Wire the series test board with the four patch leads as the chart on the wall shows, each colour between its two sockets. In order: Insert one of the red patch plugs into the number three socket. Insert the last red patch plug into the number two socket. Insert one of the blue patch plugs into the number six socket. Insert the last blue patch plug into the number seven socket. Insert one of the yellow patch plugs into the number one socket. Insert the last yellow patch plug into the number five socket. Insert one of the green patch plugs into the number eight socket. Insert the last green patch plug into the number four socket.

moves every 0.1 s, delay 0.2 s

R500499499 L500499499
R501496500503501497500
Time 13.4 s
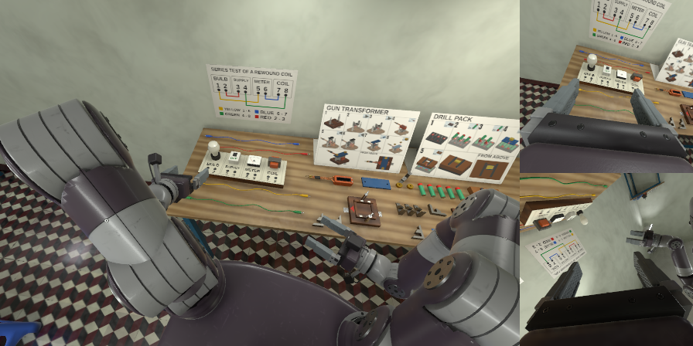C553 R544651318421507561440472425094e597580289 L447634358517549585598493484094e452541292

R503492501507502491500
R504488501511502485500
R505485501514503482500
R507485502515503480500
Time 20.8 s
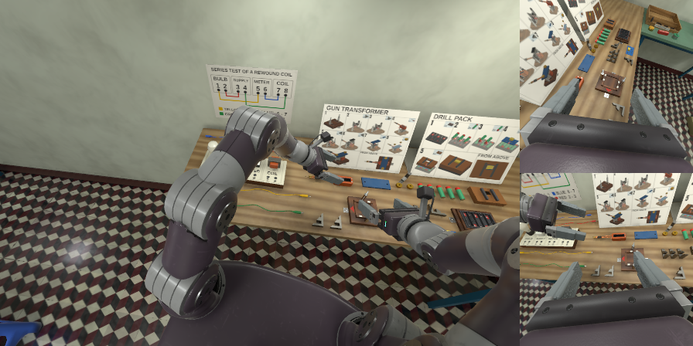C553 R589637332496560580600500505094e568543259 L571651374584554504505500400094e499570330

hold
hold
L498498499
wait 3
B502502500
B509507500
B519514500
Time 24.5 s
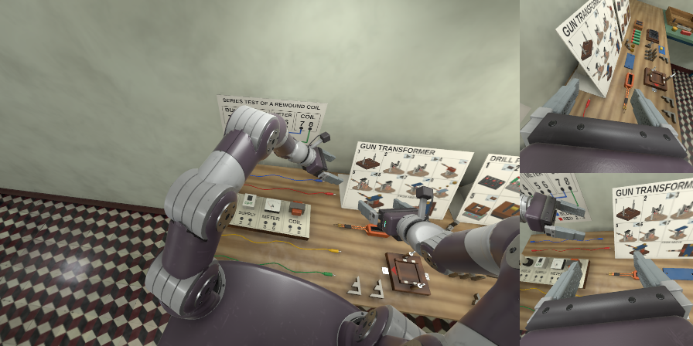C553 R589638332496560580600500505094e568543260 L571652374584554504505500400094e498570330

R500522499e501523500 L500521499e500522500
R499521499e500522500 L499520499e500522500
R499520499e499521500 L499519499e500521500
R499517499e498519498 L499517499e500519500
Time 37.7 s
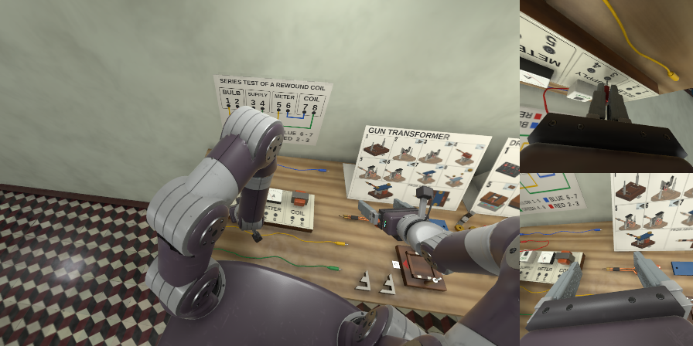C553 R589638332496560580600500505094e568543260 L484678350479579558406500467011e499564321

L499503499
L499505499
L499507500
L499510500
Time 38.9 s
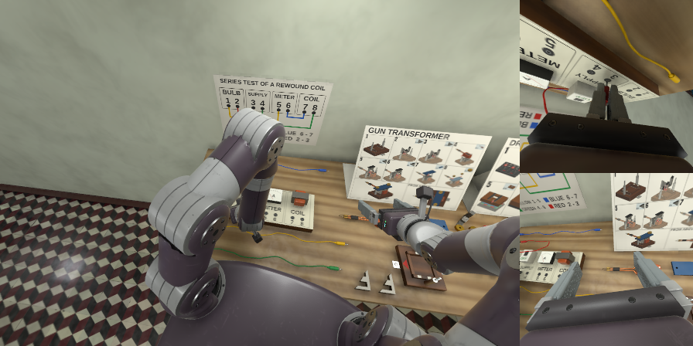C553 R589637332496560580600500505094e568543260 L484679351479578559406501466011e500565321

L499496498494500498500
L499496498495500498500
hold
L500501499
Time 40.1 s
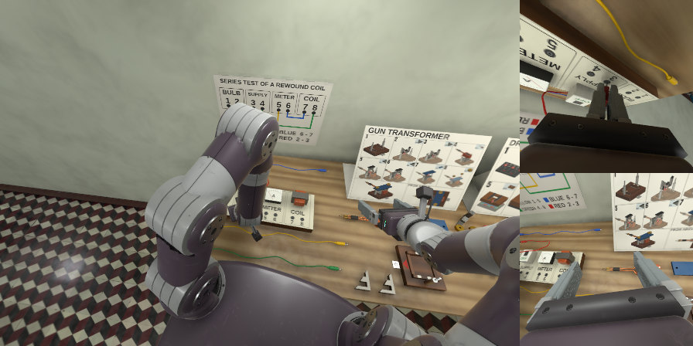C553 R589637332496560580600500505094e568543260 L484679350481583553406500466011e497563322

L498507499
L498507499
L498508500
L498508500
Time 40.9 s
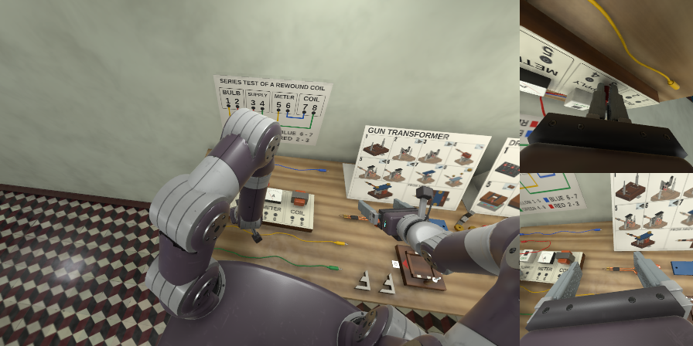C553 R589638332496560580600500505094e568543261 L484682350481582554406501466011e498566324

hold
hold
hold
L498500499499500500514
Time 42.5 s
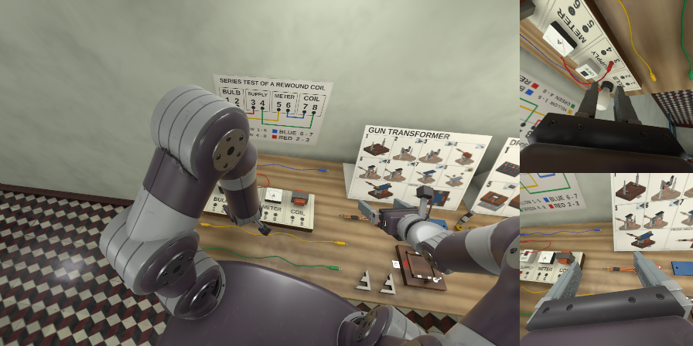C553 R589637332496560580600500505094e568543260 L486654342487583554420523444036e486541299

L496469505503480483500
L495471506504479483503
L493473508504479483500
L491476509503480483503
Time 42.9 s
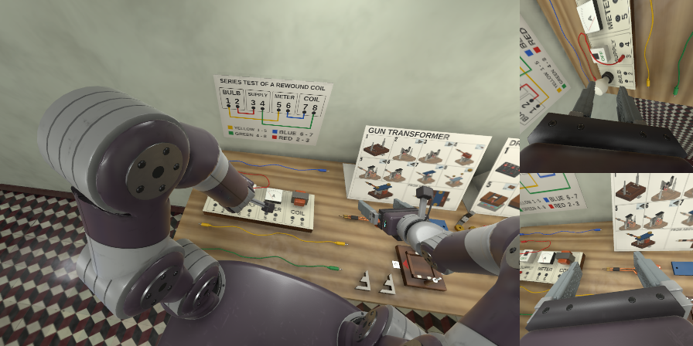C553 R589638332496560580600500505094e568543260 L484640343492583555450544426044e472532284

L490479510503481483500
L488482512503481483500
L487485513503481483500
L485487514503481483503
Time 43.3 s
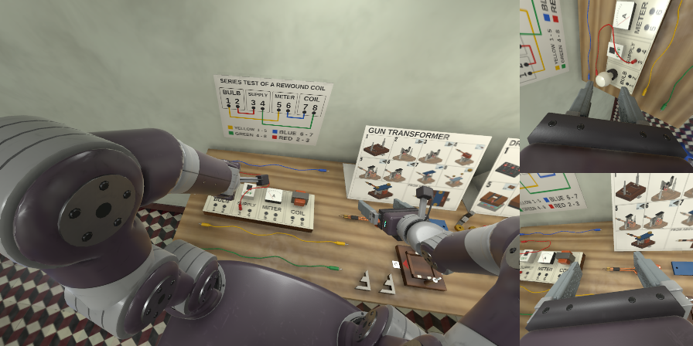C553 R589637332496560580600500505094e569543260 L480630347498582557487556418047e466531273

L483489515504481482500
L483491516504482482500
L482493517503482482500
L480496518503482481500
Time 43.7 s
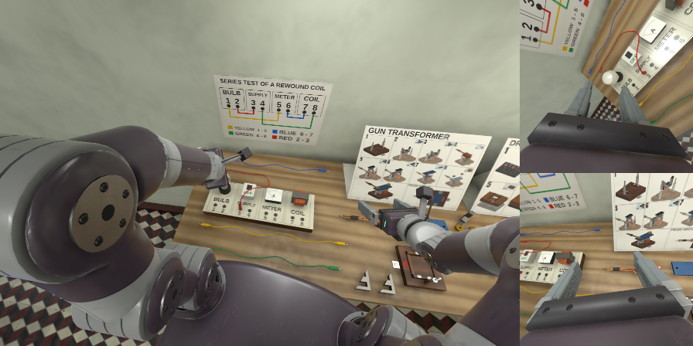C553 R589638332496560580600500505094e569543260 L473625354503579561527558423050e466531270

L479497519503483480500
L479498519503484480500
L479500519503484480500
L480502518502484480500
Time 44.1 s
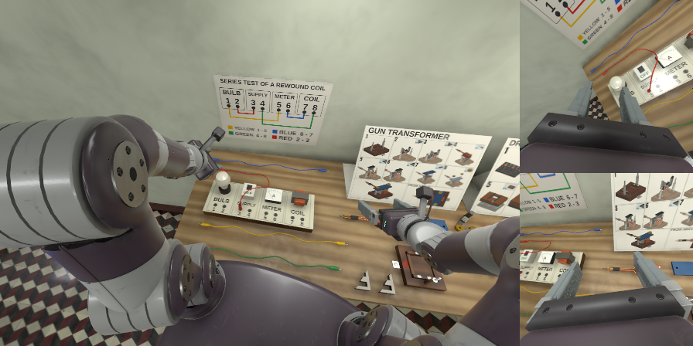C553 R589637332496560580600500505094e568543260 L465624361509575566558549435050e467531275

L480503518502485479500
L480506519502486478500
L480510518502487478500
L483515515501489481500
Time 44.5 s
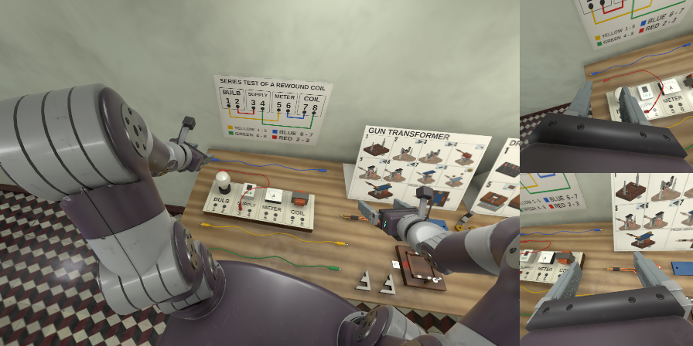C553 R589637332496560580600500505094e569543260 L455625370518567572586524456050e462532286

L488518511500492486500
L494514506500495492500
L498506501
hold
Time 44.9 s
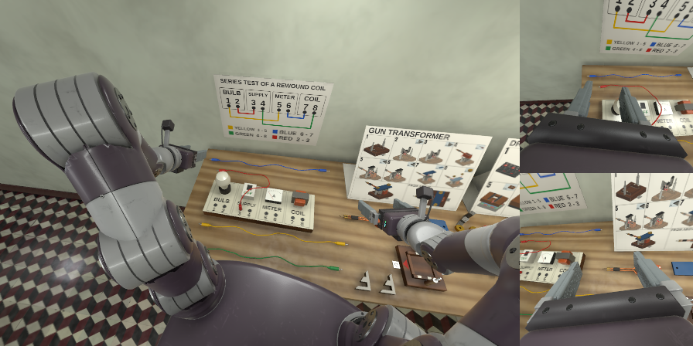C553 R589637332496560580600500505094e569543260 L448632376524561575595501469050e453537299

L502500498500500500500
L501500499
R501500500500501500500
R504500499499504502500
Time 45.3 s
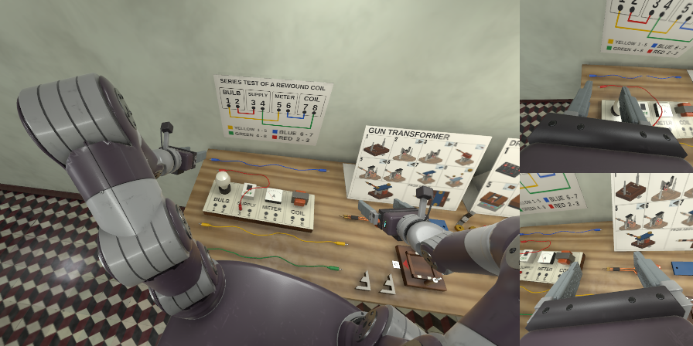C553 R589638332496560580600500505094e569543260 L448633377524561576596500470050e452539301

R511501499499511506500
R518502498498519511500 L501499499
R524504496498526515500
R530506492498534519500
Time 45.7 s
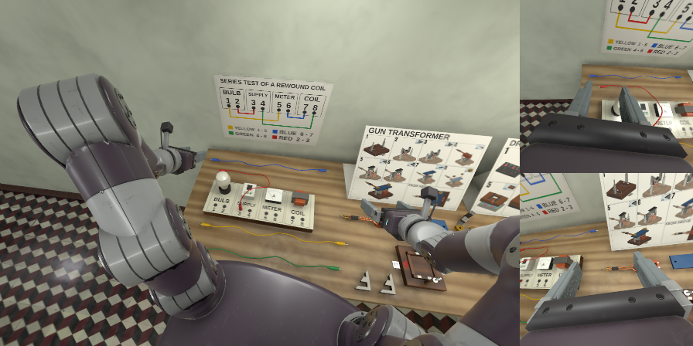C553 R592638332500561579600505496094e569543260 L448633377524561576596500470050e452539301

R533507488498541524500
R534509483500549528500e499500501
R532512478502555532500e498502499 Le498499502
R526514472504561535500
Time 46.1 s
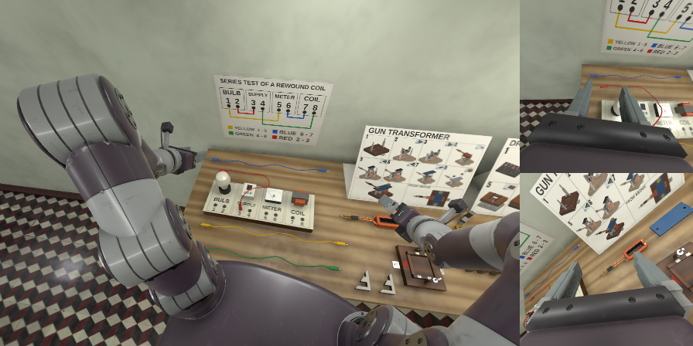C553 R606641328522567571573537443094e570542261 L448633377524561576595500470050e452539301

R518516469506567538500
R507519468508571540500
R496518470510574542500
R484516475512577543500
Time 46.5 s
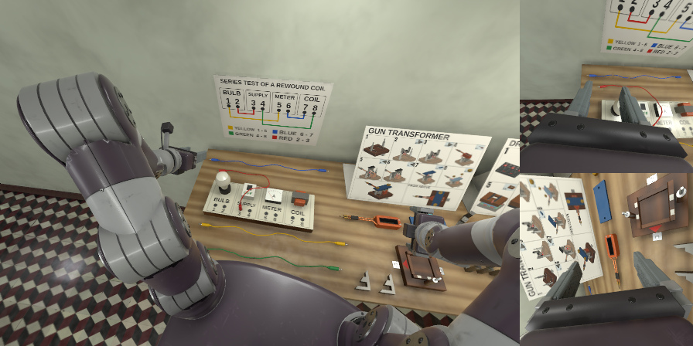C553 R616647318536578551486558420094e571543262 L448633377524561576595500470050e452538302

R474514483512578544500
R465511494511578545500
R459505506510575546500e504501505
R457500517509572547500e503505502 Le499500501
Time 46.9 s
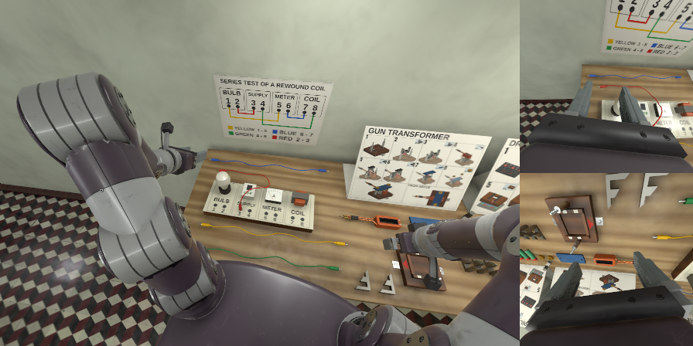C553 R608655308519594529403514520094e571543263 L448633377524561576595500470050e452538302

R457495525507567547500e504507504
R461491530506560547500e506506507
R468488534506555546500e507508508
R478484535505549543500e506509506 Le500501500
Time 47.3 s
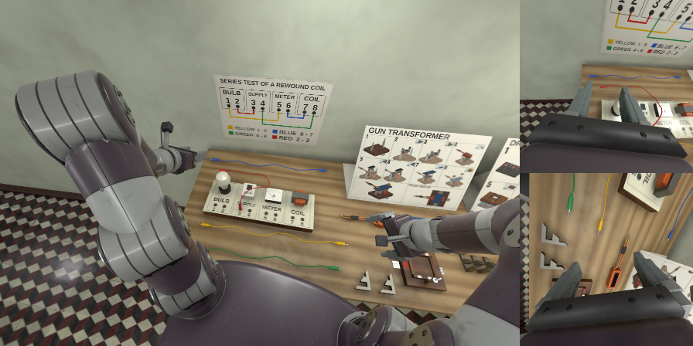C553 R589655316485591538482460590094e573544265 L448632377524561576595500470050e452538302

R486482534505543540500e505509505
R493481531506537535500e505508504 Le500501500
R499481527506530531500e505507504 Le500500501
R503483522506524526500
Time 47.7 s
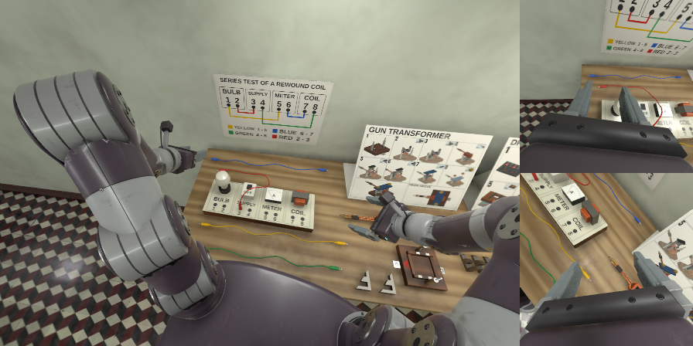C553 R580649330469575559561468573094e575547268 L448632377524561576596500470050e452538301

R504487516505519520500
R504490510503513513500
R502494505502506507500
hold
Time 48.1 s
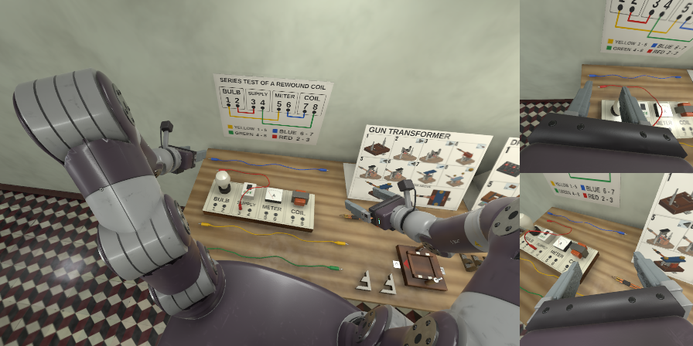C553 R581642340469556577592497539094e577549270 L448632376524561576595500470050e452537302

R500499499501501501500
hold
hold
hold
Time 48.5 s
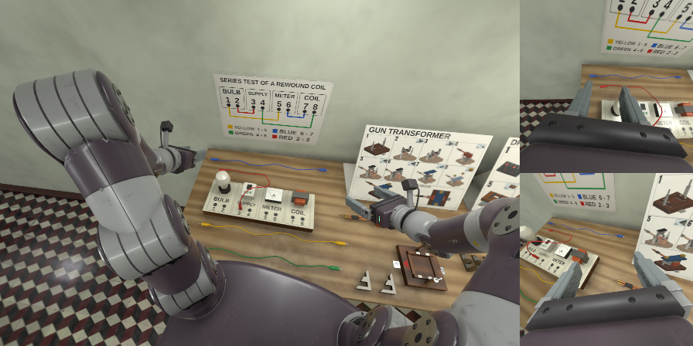C553 R581641341470554579594500535094e577549270 L448632377524561576595500470050e452537302

hold
hold
R500499499
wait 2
B500500501
B500500506
B500500516
R500499499 B500500527
B500500537
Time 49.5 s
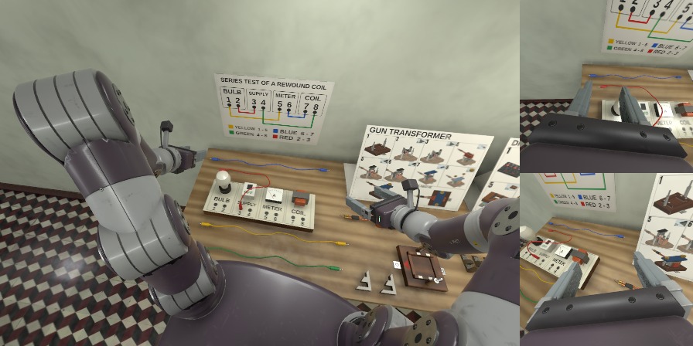C553 R581640341470554579594500535094e577549270 L448632377524561576595500470050e452537302

B500500546
B500500554
B500500561
B500500568
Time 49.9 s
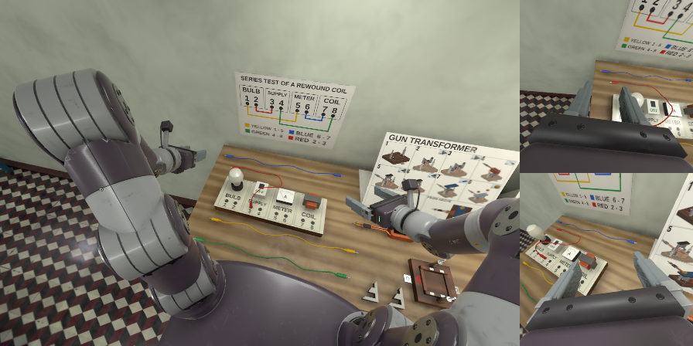C553 R581640341470554579594500535094e576549271 L448632377524561576595500470050e451537300

B500500572
B500500575
B500500577
B499500577
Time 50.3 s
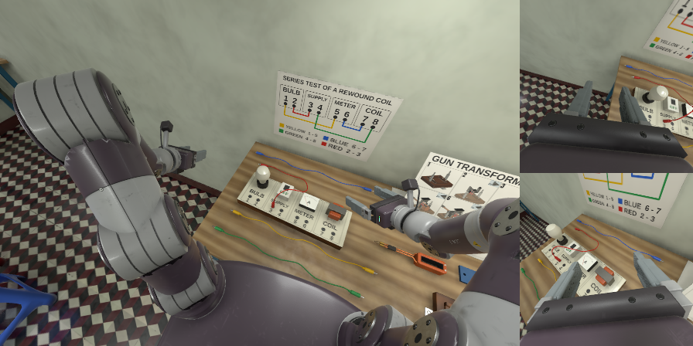C553 R581640341470554579594500535094e577549270 L448632376524561576595500470050e452537302

B499500576
B500499573
B500499568
B500500562
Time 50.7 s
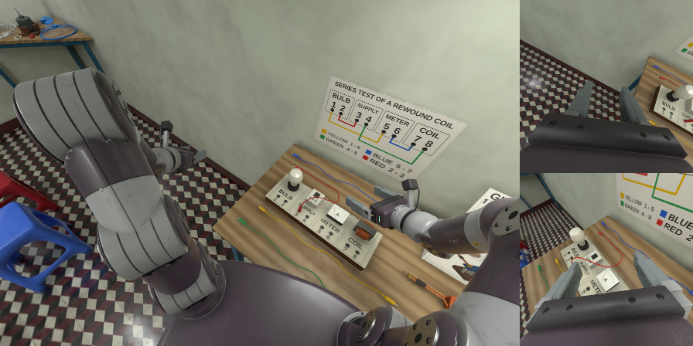C553 R581640341470554579594500535094e576549272 L448632376524561576595500470050e450537300

B500500556
B500500548
B500500539
B500500529
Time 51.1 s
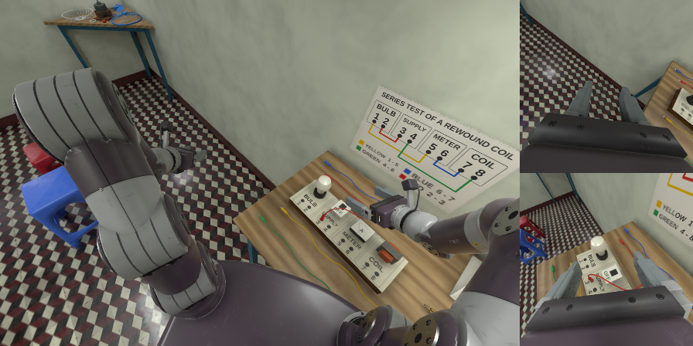C553 R581640341470554579594500535094e576549271 L448632377524561576595500470050e450537300

B500500519
hold
hold
hold
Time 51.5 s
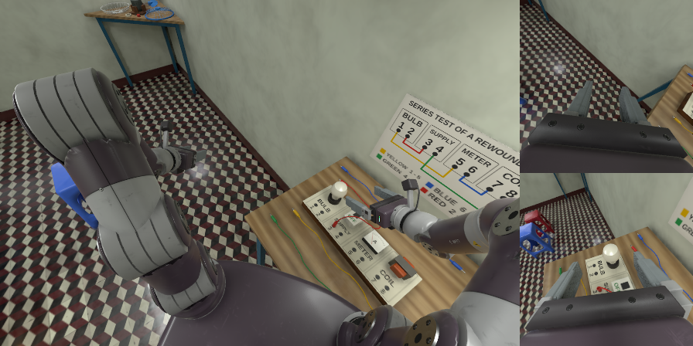C553 R581640341470554579594500535094e577549270 L448632377524561576595500470050e452537302

hold
hold
R504499514500498500462 L500499499500500500471
R508500529500495500460 L500498497
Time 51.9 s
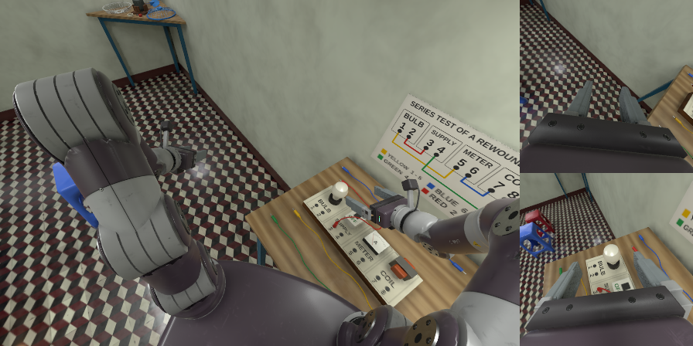C553 R581640341470554579594500535094e577549270 L448632377524561576595500470050e452537302

R511501540499495500460 L497491490
R514500548499496499479 L494483480500500500522
R515499550500496499500 L492477473
R515500550500496500500 L492479475500500500524
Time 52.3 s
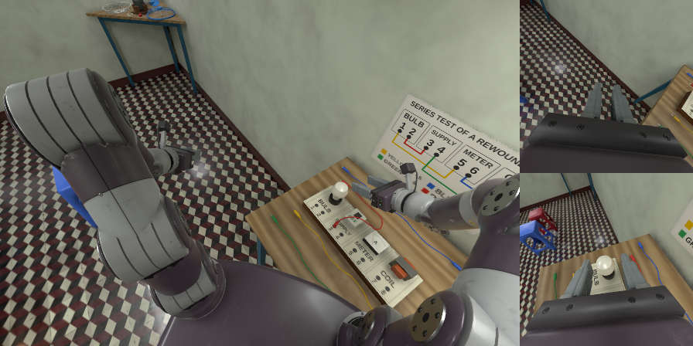C553 R585641355465555576591501541040e581552277 L447629373524561576596500470021e452536299

R515506550500496499500 L500498498
R514514548500497499500 L509518524500501500500
R511527542500498499500 L509522528
R509538533500498499500 L506517519501500500500
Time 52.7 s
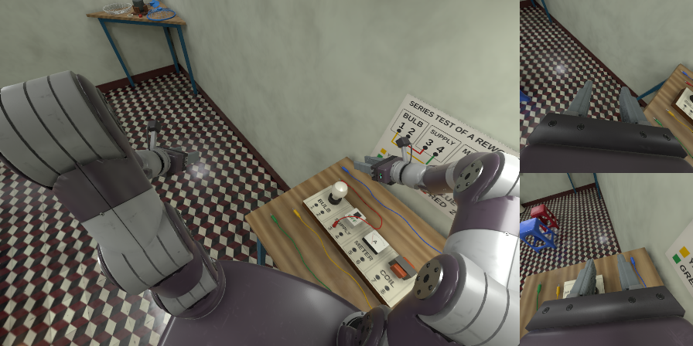C553 R591642378460555573588500548040e587561293 L446625370524561576595500470050e455533292

R506545519501498499500 L503507507
R504550508
R503553503501500500500
R501552502500500500500 L500500499
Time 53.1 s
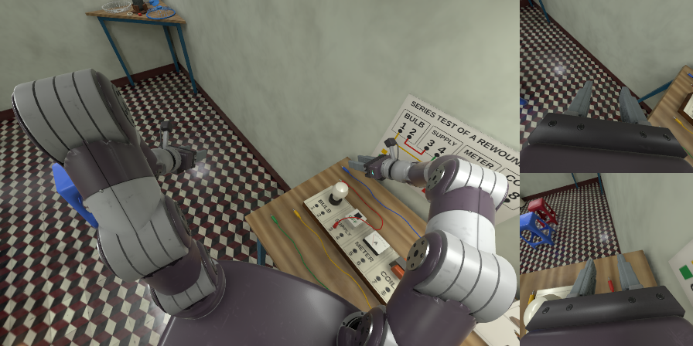C553 R594658389457557571586500552040e592579304 L448632376524560576595500470050e452537300

R501541501
R501528500
R500514498
R500504498
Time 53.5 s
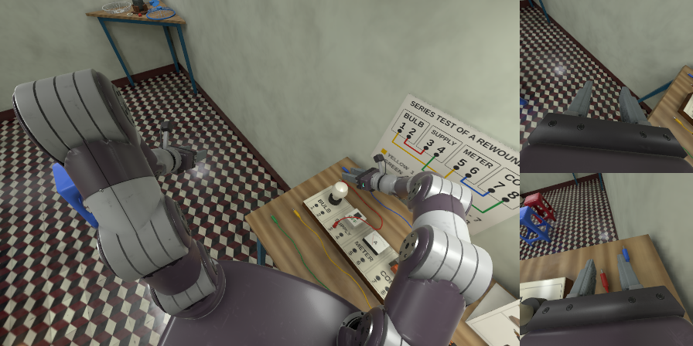C553 R594681391456556570585501552040e595597309 L448632376524560576595500470050e452538301

hold
hold
R500499499500500500482
R499500497
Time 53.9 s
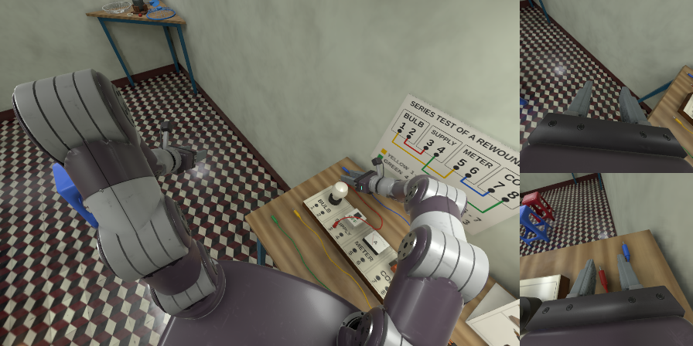C553 R595683392457556571585500552040e595600310 L448631376524560576595500470050e452537301

R499501495
R499501494
R499502494
R498503494
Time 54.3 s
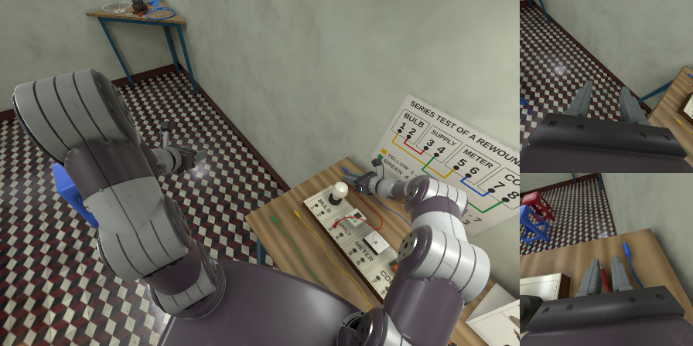C553 R594683390457556571585500552022e595600309 L448631376524560576595500470050e452538301

R498502494
R499501495
R499502496
R499504497
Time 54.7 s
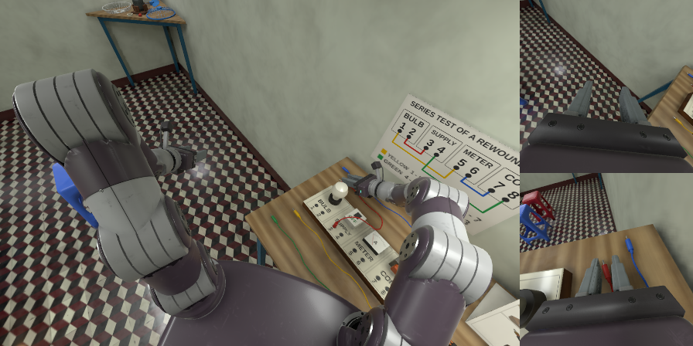C553 R594685388457556571585500552022e595600309 L448631376524560576595500470050e452538301

R500505499
R500504499
R500504499500500499500
R500505499
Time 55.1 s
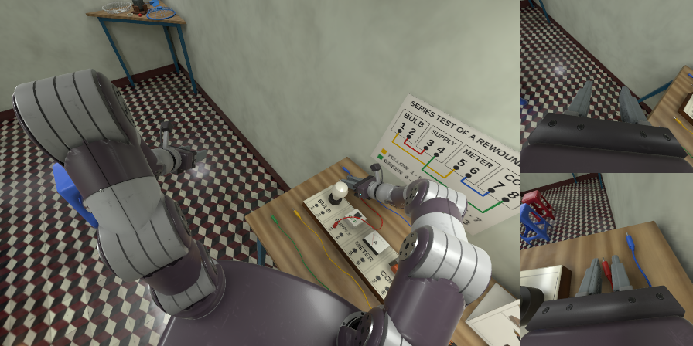C553 R594687388457556570585500552022e595601309 L448631376524560576595500470050e452537301

R499505499
R500505499
R500499499
hold
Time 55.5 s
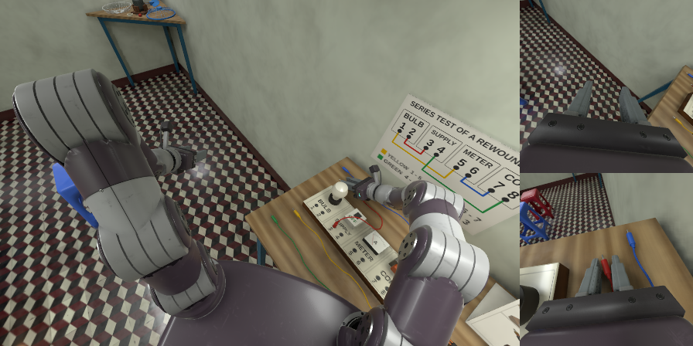C553 R594689388457556571585499552022e596603309 L448631376524560576595500470050e452538301

hold
hold
hold
hold
hold
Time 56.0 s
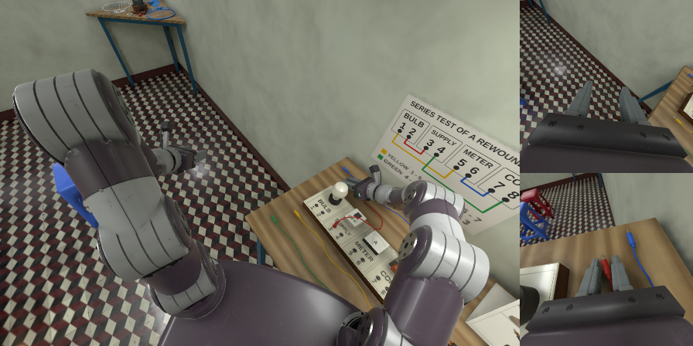C553 R594689387457557570585500552022e595603309 L448632376524560576595500470050e452538301

hold
R499499499500500500478
hold
R500499500
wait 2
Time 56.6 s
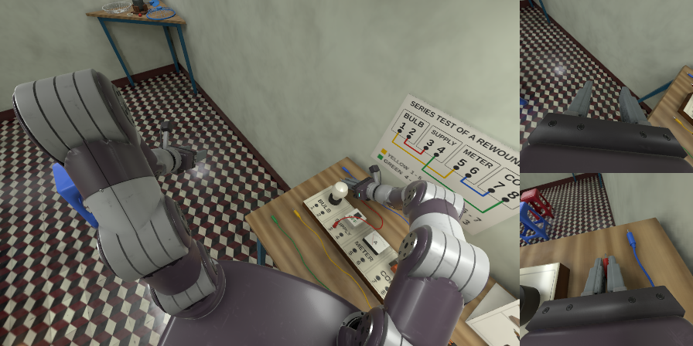C553 R594689387457557570585500552011e595603309 L448631376524560576595500470050e452538301

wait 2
R500495499
R500490499
R500483499
R499478499
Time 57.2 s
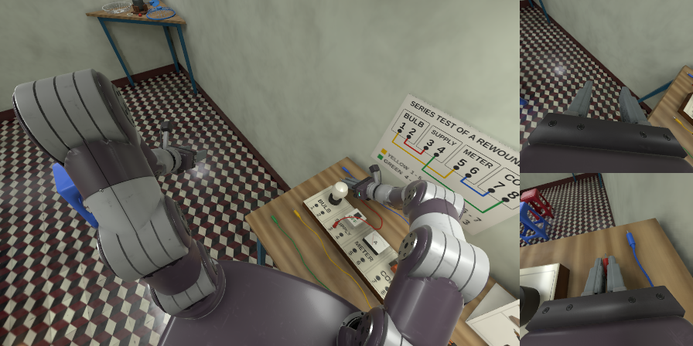C553 R594689388457557570585500552011e595602309 L448631376524560576595500470050e452537301

R499478499
R500482499
R500489499
hold
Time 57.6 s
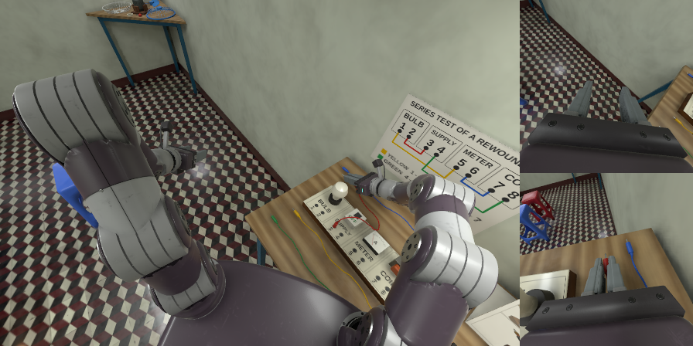C553 R594681388458557571586499552011e595595308 L448631376524560576595500470050e452538301

hold
hold
R499486498502498494500
R498471496504497486500
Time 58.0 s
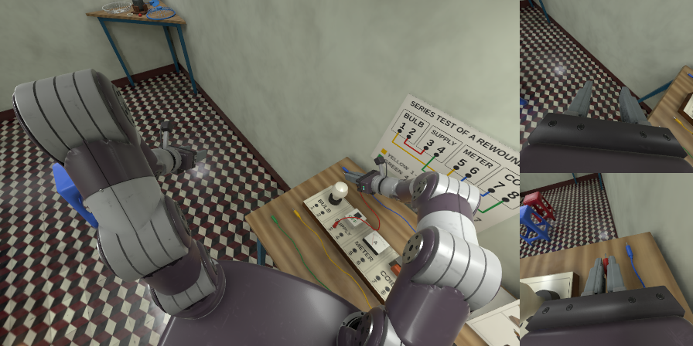C553 R594678387457557570585500552011e594593307 L448631376524560576595500470050e452538301

R497461493504495481500
R497456490504494478500
R498456489503493476500
R499459486501492476500
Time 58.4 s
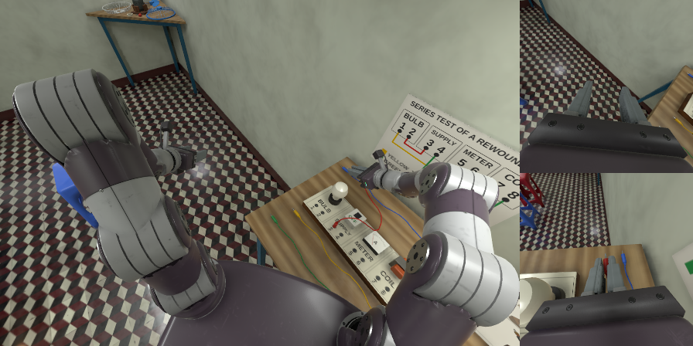C553 R593667386465560572582482555011e590581304 L448632376524560576595500470050e452538301

R500463483500491476500
R501468480499491476500
R503475475498491477500
R505481470497490477500
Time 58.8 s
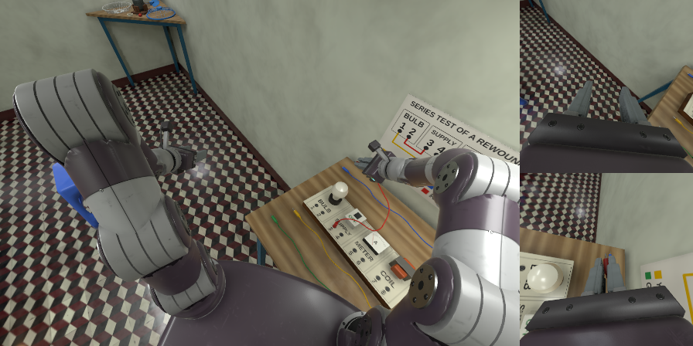C553 R593647379483568571560450563010e581563294 L448632376524560576595500470050e452538301

R507489466496489478500
R507495463495489478500
R501500464494488478500
R494501467493487478500
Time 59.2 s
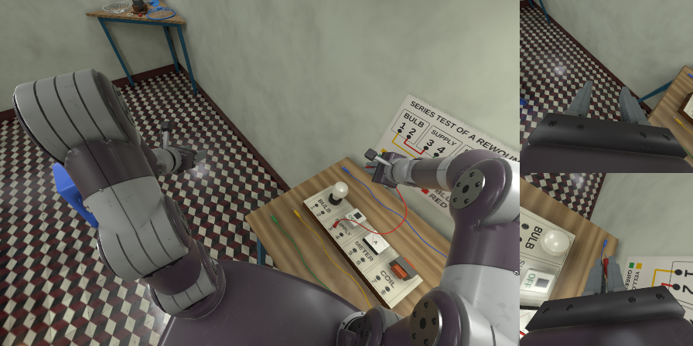C553 R595640366498574567530437572010e574552282 L448632376524560576595500470050e452538301

R484501473492487479500
R475501479492487480500
R466501486492487480500
R459501491491486481500
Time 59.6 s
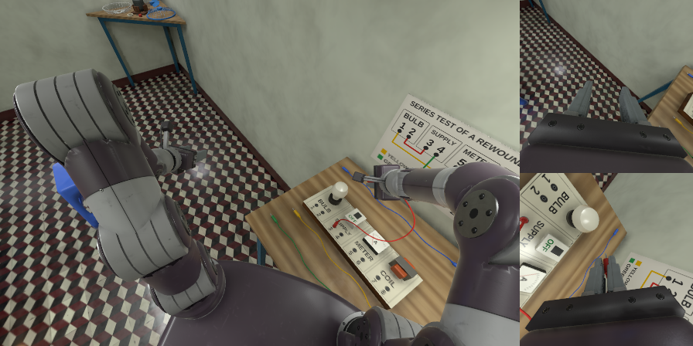C553 R591640354511579560494440580010e567548273 L448631377524560576595500470050e452538301

R457503494490485481500
R459507495490485482500
R466513495490485483500
R473518493489485483500
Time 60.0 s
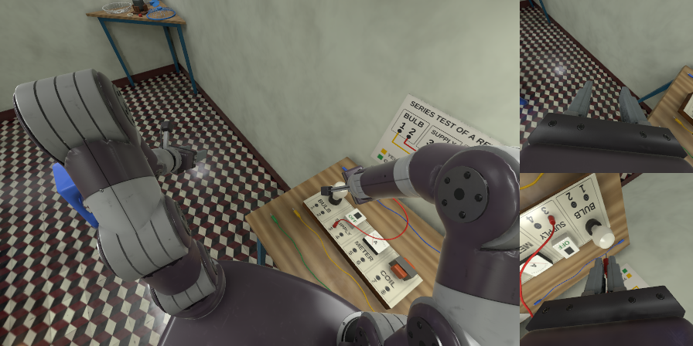C553 R573642350524582553462458582010e559540277 L448631376524560576595500470050e452538301

R483526492488485484500
R491535492488485485500
R495544494490487488500
R497549495493491491500
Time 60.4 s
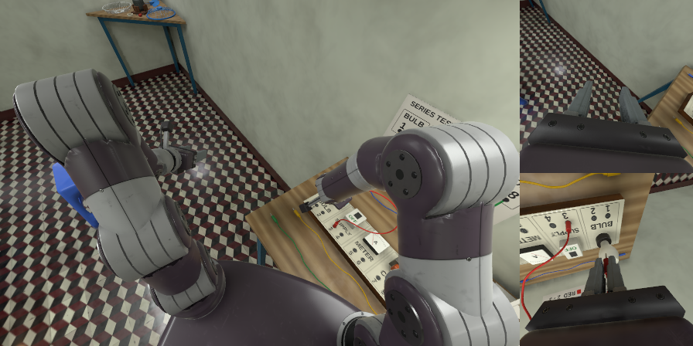C553 R563652348534583545436485576010e550542287 L449631376524560576595500470050e452538301

R499541496497495496500
R500528497499498499500
R501513497
R501503498
